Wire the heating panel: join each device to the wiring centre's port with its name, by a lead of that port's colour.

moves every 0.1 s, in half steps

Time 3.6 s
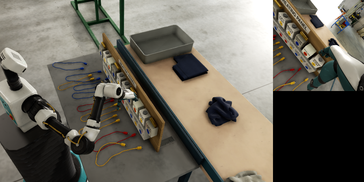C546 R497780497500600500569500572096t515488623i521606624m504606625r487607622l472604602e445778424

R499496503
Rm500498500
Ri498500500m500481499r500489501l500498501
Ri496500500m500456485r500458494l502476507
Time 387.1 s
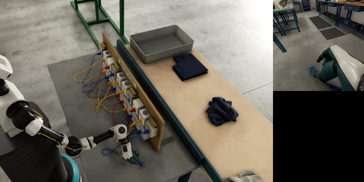C546 R520863450563577487479500402015t515526624i515568625m506543574r490540566l478539560e418835457

R504516507500514500500
R499506503
hold
hold
R497496499
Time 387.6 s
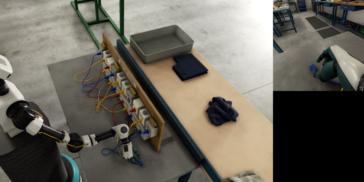C546 R520865450563576484475500403015t515526624i515568625m506543574r490540566l478539560e419834462

hold
R502500499
R507508496500502500500
R511518496
R511528496
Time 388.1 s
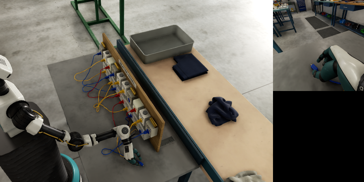C546 R522867450562577483474500403015t515526624i515568625m506543574r490540566l478539560e421832464

R508526498
R504518498
R500506500
R497500499
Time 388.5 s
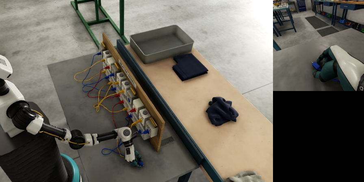C546 R524872449562576483474500403015t515526624i515568625m506543574r490540566l478539560e422831466

hold
Rt500505500i500497500
hold
Ri500496500
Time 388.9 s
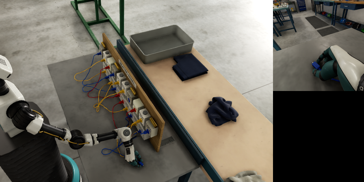C546 R524872449562576483474500403010t516530624i516566625m506543574r490540566l478539560e422831466

Rt500504500i500496500
Rt500504500
Rt499504500i500496500
Rt499501500i499499500
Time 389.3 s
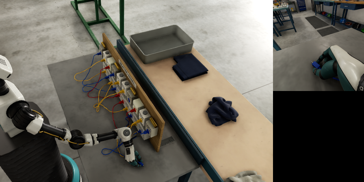C546 R524872449562576483474500403006t516532625i515563626m506543574r490540566l478539560e422831466

Rt500508497i501491497m500500498r500500499l501500499
Rt501517494i503484494m500500497r500500497l501500497
Rt502521492i504480492m500500497
Rt501513496i502487496m500500497r500500497l501500497
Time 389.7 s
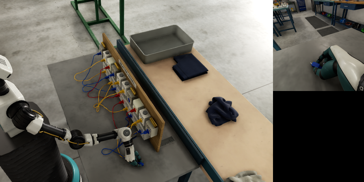C546 R524872449562577483474500403001t515536623i517561625m506543571r490540563l479539557e422831466

Rt501506498i500493498m500500497r500500497l501501497
Rm500500497
Rm500500497r500500497l500500498
Rt502508498i501492498m500500497l500500498
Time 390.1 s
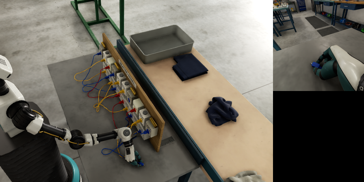C546 R524872449562576483474500403003t515535624i516561625m506543568r490540560l479539554e422831466

Rm500500497r500501497l500500498
R493486499
R489470497500496500500i501491498m500500497l500501498
R482446492500490500500
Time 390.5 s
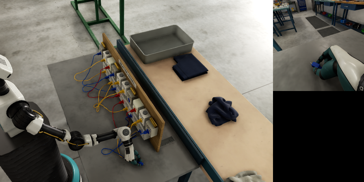C546 R523869449562577484476500403003t516535624i515561625m507543564r490541557l479540552e421832464

R476426490500482500500t501509498i501491497m500501498r499501499l500501499
R473414492500476500500
R472408495500470500500t502511497i502489496m500501499r500501499l500501500
R474406498500468500500t502514495i502487495r500502499
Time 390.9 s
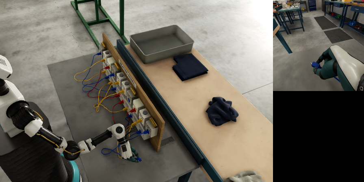C546 R518853448564577495493500400003t516535624i516561625m507545563r490542556l478541551e417835449

R475408505500468500500t502516494i503484494
R476410515500470500500t502518493i503483493
R475412525500472500500t501510497i502489497
R475414534500474500500t501508498i501491498l500500499
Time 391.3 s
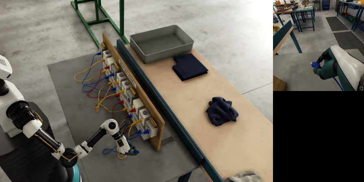C546 R513836451564577508513500401003t516535624i516561625m507545562r490543556l478542551e416831435

R477416540500474500500
R475424550500476500500i501491497
R474436560500478500500
R472450573500482500500
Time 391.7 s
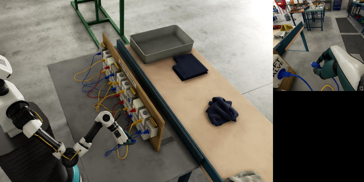C546 R508822462562577518528500404003t516535624i515561625m507545562r490543556l478542550e418829434

R471466580500484500500
R468478586500486500500
R468490586500490500500
R468494586500492500500
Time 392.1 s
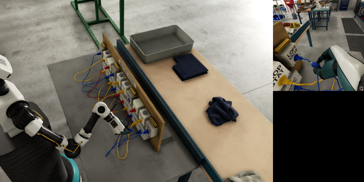C546 R502819478560577523536500407003t516535624i515561625m507545562r490543556l478542550e417835453

R468498586500492500500
R468496586500490500500
R468498586500490500500
R468498586500492500500
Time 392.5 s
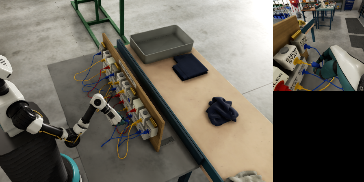C546 R496819496558577527542500409003t516535624i515561625m507545562r490543556l478542550e412840474

R466500587500494500500
R469500588
R470502587
R471504589501502497500
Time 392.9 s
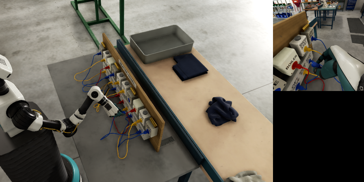C546 R491820513557577528544500410003t516535624i515561625m507545562r490543556l478542550e403839492

R473506588501504497500
R475510587500506500500
R479512587500508500500
R491516583502508499500
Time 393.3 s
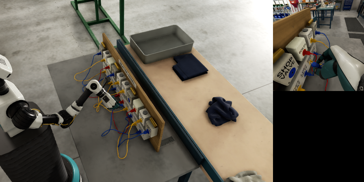C546 R486823530559577525539500408003t516535624i515561625m507545562r490543556l478542550e395835507

R510518572502506499500
R524516551
R526512531500502500500t501510497i501490497
R519506514t501509497i501491497
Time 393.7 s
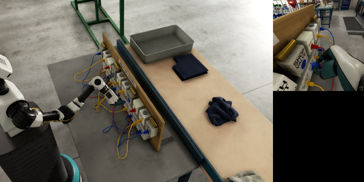C546 R491826540560577523537500407003t515535624i515561625m507545562r490543556l478542550e396830512

hold
R498496501
hold
hold
hold
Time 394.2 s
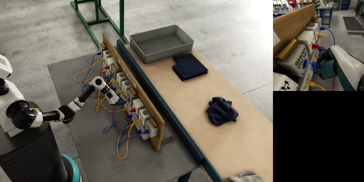C546 R492827540560577524537500407003t515535624i515561625m507545562r490543556l478542550e397830512

hold
hold
R498496501499496503500
R500494504498494505500
R504492507496490509500
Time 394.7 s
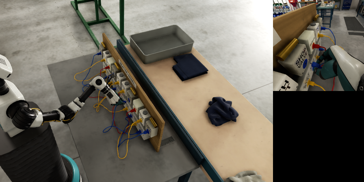C546 R492827541558578525539500408003t515535624i515561625m507545562r490543556l478542550e398829512

R507492508495488512500
R505494504495488512500
R503494505496490509500
R505496504
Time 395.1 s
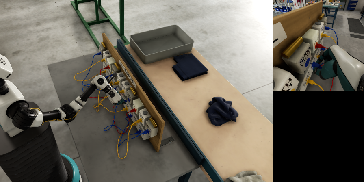C546 R493826542550583526546500411003t515535624i515561625m507545562r490543556l478542550e400827513

R507496505
R507496505500502500500
R506496506500504500500
R504496507500510500500
